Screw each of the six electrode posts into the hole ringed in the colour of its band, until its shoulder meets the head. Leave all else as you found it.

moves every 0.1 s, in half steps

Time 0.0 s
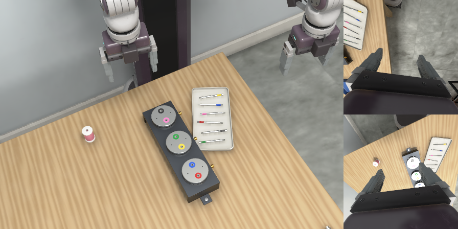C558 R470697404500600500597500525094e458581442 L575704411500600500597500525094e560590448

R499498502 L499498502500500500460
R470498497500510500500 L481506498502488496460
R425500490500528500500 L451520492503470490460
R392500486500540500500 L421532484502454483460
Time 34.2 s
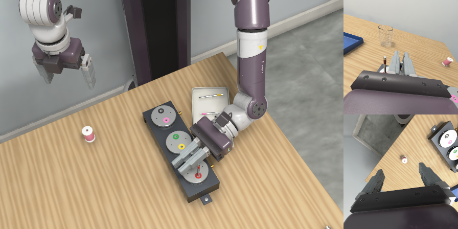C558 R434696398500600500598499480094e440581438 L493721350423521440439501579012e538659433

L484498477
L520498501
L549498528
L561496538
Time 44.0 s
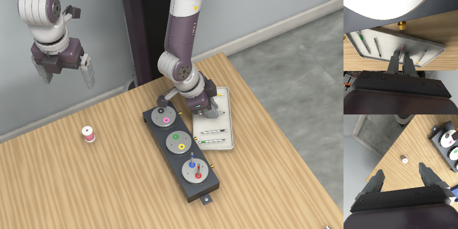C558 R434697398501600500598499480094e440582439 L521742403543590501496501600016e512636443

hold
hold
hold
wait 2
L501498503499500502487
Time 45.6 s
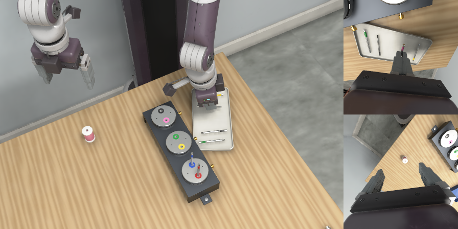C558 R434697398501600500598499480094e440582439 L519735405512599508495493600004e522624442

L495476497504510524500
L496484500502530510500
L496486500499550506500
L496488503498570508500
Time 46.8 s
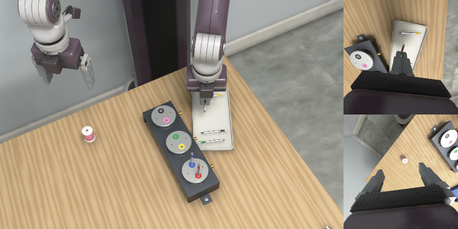C558 R434697398501600500598499480094e440582439 L515728404501600507599500486004e524618444

L493494501497602507500
L493494501497602507500
L490494502497604505500
L490492502497604505500
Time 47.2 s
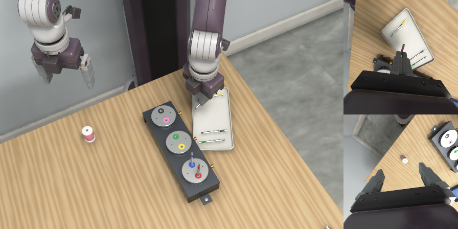C558 R434697398501600500598499480094e440582439 L512727404500600505559504419004e523617445

L493492501496604505500
L491492500496604505500
Re500498500 L491490500496604505500e497498512
L489488499491598505500
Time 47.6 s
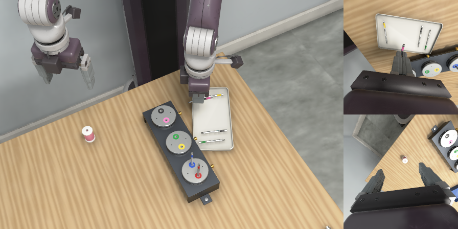C558 R434697398501600500598499480094e440582439 L510726403500600502482502402004e522616446

L488488497483590503500
L487484494462580502500
L486480489440572505500
L489480490438556504500
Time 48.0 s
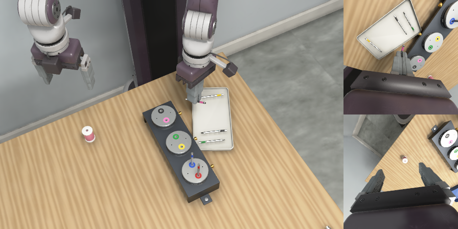C558 R434697398501600500598499480094e440582439 L507723402495598482432483428004e523611454

L490482493446538501500
R502498501 L491484491449530500500
L490482489442532496500
L486476489427538491500e497528507
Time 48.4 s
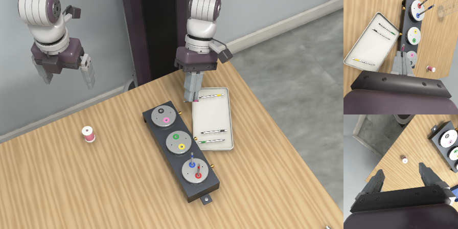C558 R434697398501600500598499480094e440582439 L504719399482579442414459471004e524611462

L482474491421542484500e487540481
L480478495434540475500e484542468
L477490493452540470500e491538467
L472502489468548469500e508532466
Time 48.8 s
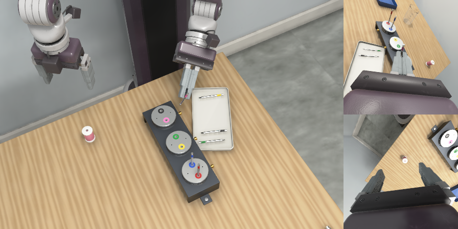C558 R434697398501600500598499480094e440581438 L499715397470549418406473519004e521619457

Re501500503 L468514487478558472500e528528469
Re500498500 L465520485482566478500e540534473
L468520487484564483500
L476516491486554491500
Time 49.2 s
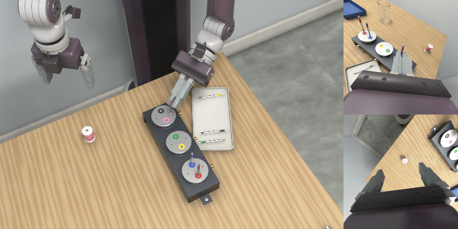C558 R434697398501600500598499480094e440581438 L492718393443544431422496562004e528627451

L486512493491536496500
L495506497495516497500
hold
hold
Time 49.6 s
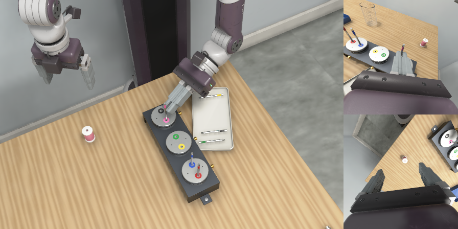C558 R434697398501600500598499480094e440581438 L489720392433543439433501574004e531630448

Re502500496 Le502504514
hold
hold
hold
L501498503
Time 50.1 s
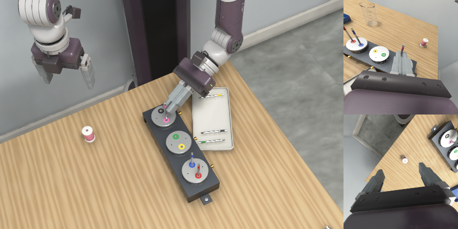C558 R434697398501600500598499480094e440581438 L490720392433543439433501574004e531631449

hold
L501504503500502500500
L501508503499502502500
L502508501
L502506501
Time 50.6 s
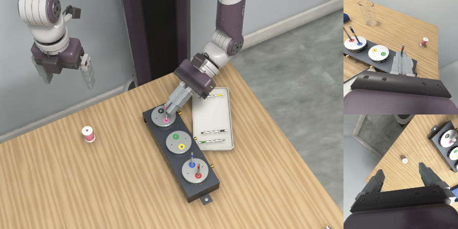C558 R434697398501600500598499480094e440581438 L490722392433542439433501575004e531633449

L501504503
L501504503500502500500
L501500503500514500500
L502500501500528500500
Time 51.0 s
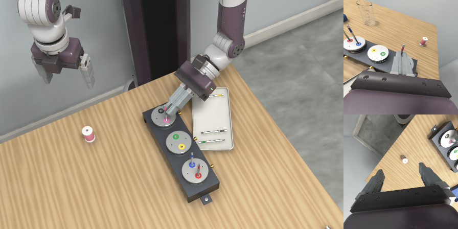C558 R434697398501600500598499480094e440581438 L489723392430542443437501578004e533634448

L502500501500534500500
L502500501498534499500
L502498501498534499500
L502494501501534498500
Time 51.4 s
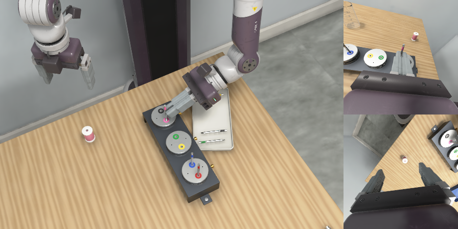C558 R434697398501600500598499480094e440581438 L490723391417542464461501592004e538637442

L502494501501522498500
hold
hold
L501498503500500500500
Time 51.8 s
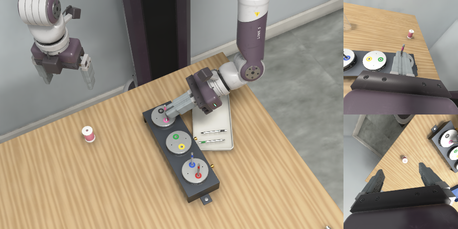C558 R434697398501600500598499480094e440581438 L490723391414544472470501595004e539637440

hold
hold
hold
L501498503500500500510
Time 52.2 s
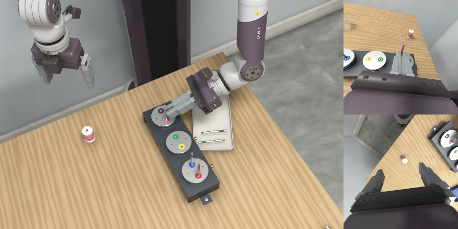C558 R434697398501600500598499480094e440581438 L490723391414544473470501595004e539637440

L501498503500500500508
hold
L495496502495486511500
L491494500490466522500
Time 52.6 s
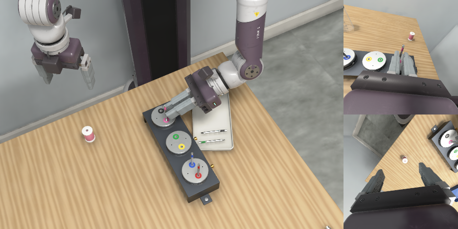C558 R434697398501600500598499480094e440581438 L489722391414538465462501593012e539638441

L490494497486454524500
L491494496484452524500
L494496499487464518500e474528527
L495498506
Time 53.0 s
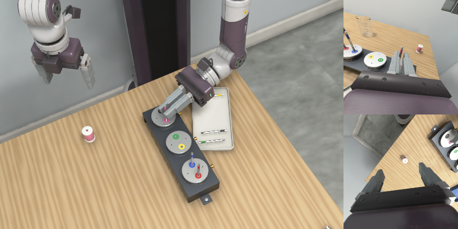C558 R434697398501600500598499480094e440581438 L487722391424522439438501578012e533644447

L480498495
L462498473
L448498461
L440498458
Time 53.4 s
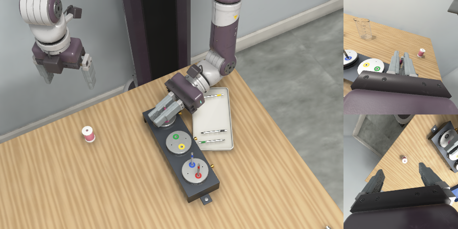C558 R434697398500600500598500480094e440581438 L479722384424521438437501578013e529646446

L458498467
L489498481
L522498504
L547498531
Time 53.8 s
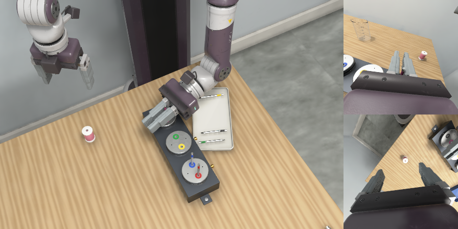C558 R433697398501600500598499479094e440581439 L478722382424521439438501578013e527647445

L560498542
L561498540
L539498534
L506498525
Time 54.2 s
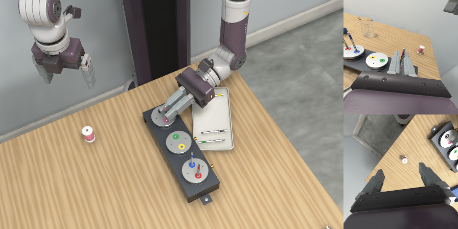C558 R434697398501600500598499480094e440581438 L488722390424521438437501578012e533645447

L478500505
L458498477
L448498461
L442498459
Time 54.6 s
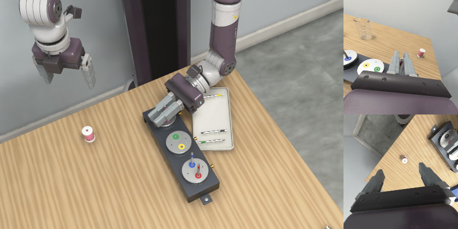C558 R434697398500600500598500480094e440581438 L479722384424521439437501578013e529646446

L460498468
L490496480
R501498503 L522498504
L547498531
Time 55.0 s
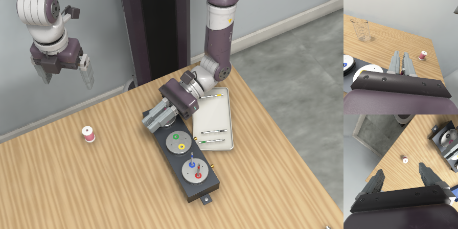C558 R433697398501600500598499479094e440581439 L477721381424521439438501578012e527647445

L560498542
L561498540
L540498532
R501498503 L507498528
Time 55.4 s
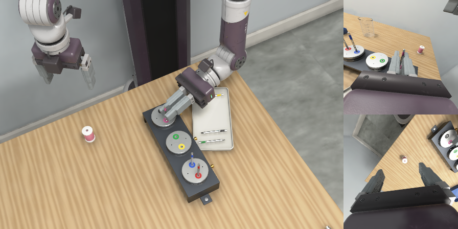C558 R434697398501600500598499480094e440581438 L488721390424521439437501578012e533645447

L477500507
L458498476
L448498461
L440498458
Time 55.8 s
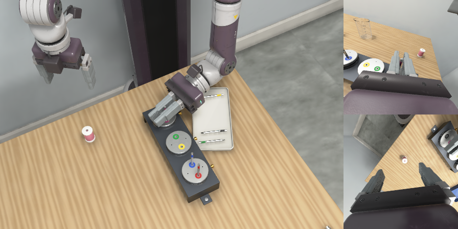C558 R434697398500600500598499480094e440581438 L481721385424521438437501578013e529646446

R499498502 L458498467
L490498480
L522496504
L547498531
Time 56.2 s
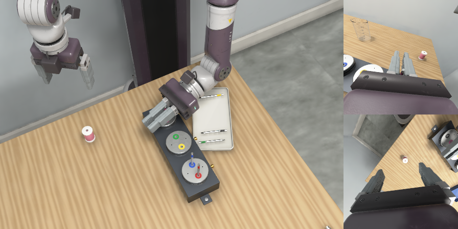C558 R434697398501600500598499479094e440581439 L478721382424521439438501578012e527647445

R504498502 L561498540
L561498540
L539498534
L508498526
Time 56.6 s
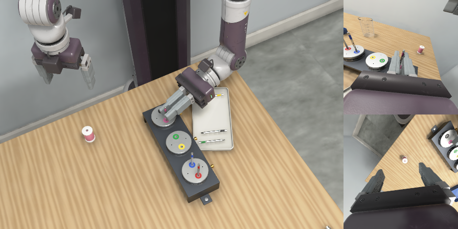C558 R434697398501600500598499480094e440581438 L488722390424521439437501578012e533645447

L478500505
L458498477
L448498461
R501498503 L441496456
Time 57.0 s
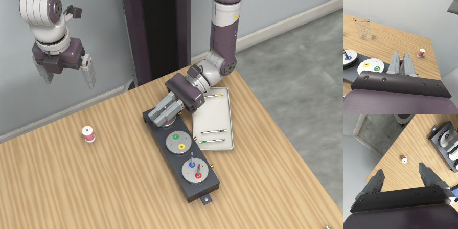C558 R435697398500600500598500480094e440581438 L479722384424521439438501578013e529646446

L458498467
L490498480
L522498504
L547498531
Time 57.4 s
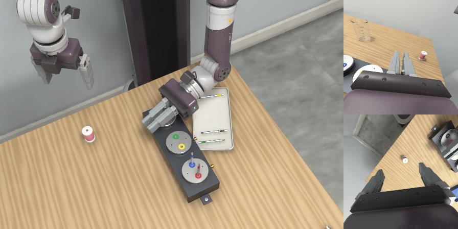C558 R433697398501600500598499479094e440581439 L478722382424521439438501578012e527647445

L561498540
R504498502 L558498537
R501498503 L538498527
L519498520500500500487
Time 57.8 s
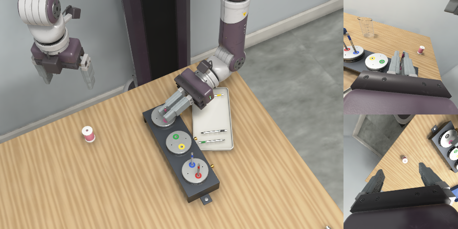C558 R434697398501600500598499480094e440581438 L487721389424521439437501578012e533645447

L501498512500500500500
hold
hold
R502498501
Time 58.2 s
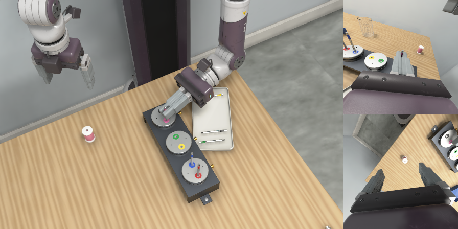C558 R434697398501600500598499480094e440581438 L487721390424521439437501578004e533645447

L499498502500510500500
L498498504500524500500
R501498503 L497498505500530500500
L497498505500530500500
